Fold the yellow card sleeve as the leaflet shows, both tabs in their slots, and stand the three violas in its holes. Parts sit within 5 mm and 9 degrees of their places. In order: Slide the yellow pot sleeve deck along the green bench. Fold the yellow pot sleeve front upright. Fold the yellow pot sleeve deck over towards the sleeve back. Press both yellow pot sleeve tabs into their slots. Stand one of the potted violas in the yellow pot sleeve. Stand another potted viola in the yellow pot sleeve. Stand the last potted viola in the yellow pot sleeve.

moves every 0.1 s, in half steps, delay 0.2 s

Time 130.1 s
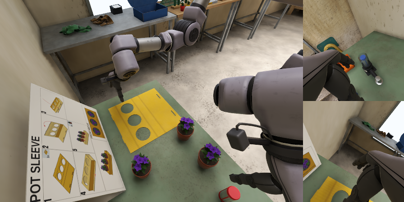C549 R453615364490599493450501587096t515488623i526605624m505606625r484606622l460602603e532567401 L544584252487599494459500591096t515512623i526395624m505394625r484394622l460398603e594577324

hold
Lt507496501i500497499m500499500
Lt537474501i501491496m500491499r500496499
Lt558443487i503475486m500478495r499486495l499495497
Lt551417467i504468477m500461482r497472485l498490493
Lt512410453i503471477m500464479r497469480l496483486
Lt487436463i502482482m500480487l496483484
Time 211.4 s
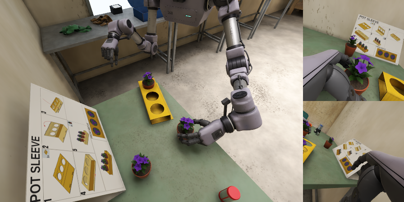C549 R440611416493587451488450414047t515504624i524588625m505543574r489540566l473537559e491634499 L529630321434559547561505579079t515500625i525406626m505406625r489460565l473462559e602609394

Lt500497500i500504500m500505500
Lt500497500i500504500m500505500
Li500504500m500505500
Lt500497500i500504500m500505500
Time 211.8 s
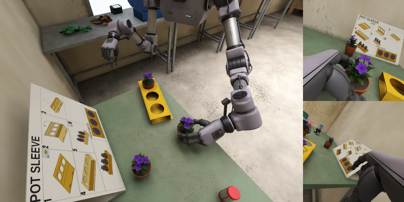C549 R440611416493587451488450414047t515504624i524588625m505543574r489540566l473537559e491634499 L529630321434559547561505579071t515497625i524410626m505412625r489460566l473462560e602609394

Lt500497500i500504500m500505500
Lt500497500i500504500m500505500
Lt499500500i500499500m500501500
Lt500494500i500502500m500502499r500500499l500500499
Lt500487500i500504500m500504499r500500497l500500497
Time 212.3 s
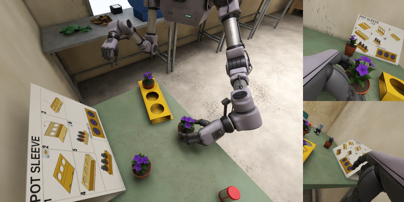C549 R440611416493587451488450414047t515504624i524588625m505543574r489540566l473537559e491634499 L529630321434559547561505579063t515495625i524415626m505418625r489460566l473462560e602609394

Lt501485500i500507500m500506499
Lm500507499r500500497
Lt501486499i499508500m500509499r500500497l500500498
Ll500500498
Lr500500497l500500498
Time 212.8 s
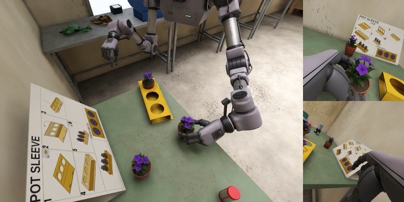C549 R440611416493587451488450414047t515504624i524588625m505543574r489540566l473537559e491634499 L529630321434559547561505579061t515493625i524415626m505417625r489460563l473462557e602609394

L500496500r500500497l500500498
L500476500
L500452500r500499497l500499498
L499434503
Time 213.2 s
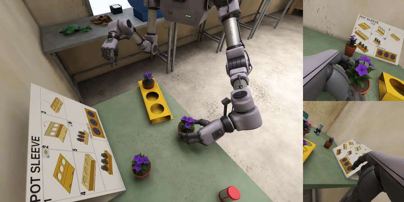C549 R440611416493587451488450414047t515504624i524588625m505543574r489540566l473537559e491634499 L529630321434559547561505579061t515493624i524416626m505418625r489460559l473462555e602609394

L492426512
L477436535500506500500r500499499l500499498
L460450557500512500500
L448468575500516500500
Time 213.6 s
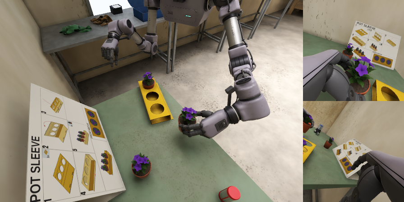C549 R440611416493587451488450414047t515504624i524588625m505543574r489540566l473537559e491634499 L528615323434559547561505579061t515493624i524416626m505418625r488459557l473461553e605607393

L443482583501518502500
L442494586501518502500
L440500587500518500500
L440506587500520500500
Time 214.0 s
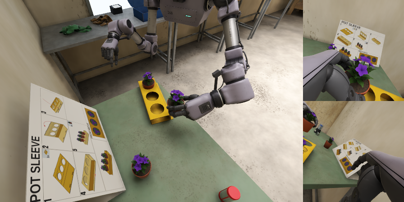C549 R440611416493587451488450414047t515504624i524588625m505543574r489540566l473537559e491634499 L516609340440559554570505571061t515493624i524416626m505418625r488458556l472461551e602612397

L441512588500520500500
L442520586500518500500
L446524580500516500500
L458520562501512502500
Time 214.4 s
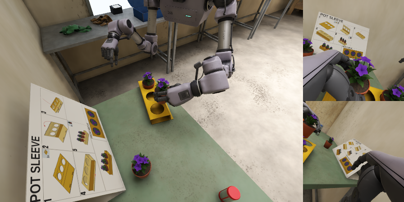C549 R440611416493587451488450414047t515504624i524588625m505543574r489540566l473537559e491634499 L504611360448559562579506561061t515493624i524416626m505418625r488458556l472461551e591620404

L473514541500508500500t503485499r500499500l500499499
L488508518
L495502504500502500500
hold
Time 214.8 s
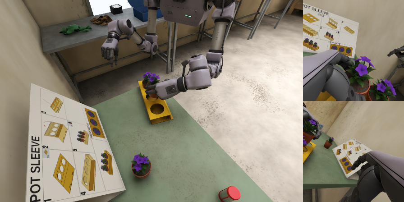C549 R440611416493587451488450414047t515504624i524588625m505543574r489540566l473537559e491634499 L496616372453559566584506554061t515493624i524416626m505418625r488458556l472460551e580626414

hold
L497512497
L494526496t500485500m500507499
L495536498
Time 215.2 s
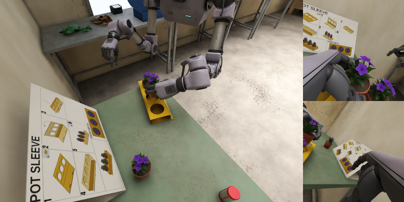C549 R440611416493587451488450414047t515504624i524588625m505543574r489540566l473537559e491634499 L496616372454559566584506554061t516493624i524416626m505418625r488457556l472460550e579626414

L497540499
L500538500
L500534500
L500528500
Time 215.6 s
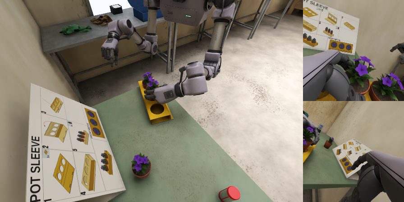C549 R440611416493587451488450414047t515504624i524588625m505543574r489540566l473537559e491634499 L495624372454559566584506554061t515493625i524416626m505418625r488457556l472460550e578627416

L500522500t501489500i500505500m500506499
L500512500t500496500i500502500m500502500
Lt500501500i500499500m500499500
hold
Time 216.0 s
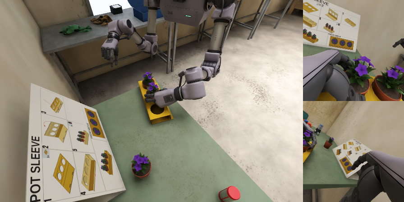C549 R440611416493587451488450414047t515504624i524588625m505543574r489540566l473537559e491634499 L494630372454559566584506554061t515493625i524416626m505418626r488457556l472460550e579628418

Lt500501500i500499500m500499500
Li500499500m500499500
Lt500503500i500497500m500497500
Lt500506500i501494500m500492500r500501503l500501503
Lm500491500r500502506l501502505
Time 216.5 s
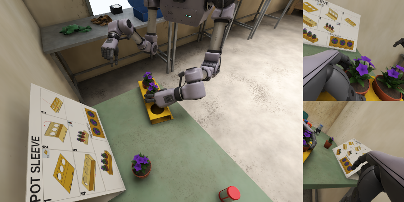C549 R440611416493587451488450414047t515504624i524588625m505543574r489540566l473537559e491634499 L494630372454559566584506554065t515495625i524413626m505416626r488457556l472460550e579628419

Lt500503500r500503507l501503506
Lt500499500r500502506l500502505
Lr500501504l500501504
hold
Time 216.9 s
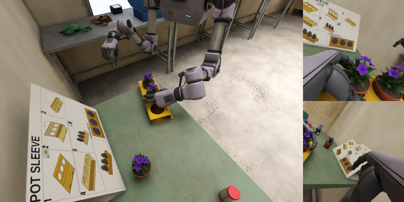C549 R440611416493587451488450414047t515504624i524588625m505543574r489540566l473537559e491634499 L495630372454559566584506554078t515501625i525408626m505407626r489460562l473462556e579628419

hold
L509486486t500505500i501495500m500495500r500500501
L520470470t500506500i501493500m500494500l500500501
L528460457
L530460451500498500500
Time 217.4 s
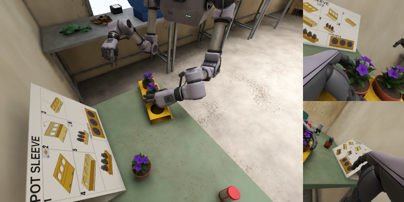C549 R440611416493587451488450414047t515504624i524588625m505543574r489540566l473537559e491634499 L495629371453559566584506554079t515500625i525407626m505406626r489460565l473463559e580627417

L532466446500490500500
L534478439500482500500
L536490428500474500500
L535498419500468500500
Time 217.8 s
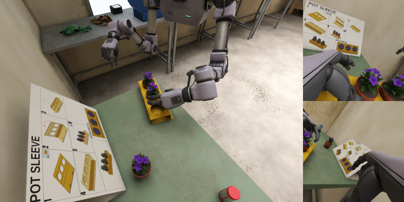C549 R440611416493587451488450414047t515504624i524588625m505543574r489540566l473537559e491634499 L501620360452559564582506557089t515505625i525401626m505401626r489460566l473463560e586622408

L530500413500464500500
L523502413500464500500
L514502417500466500500
L507502422500464500500
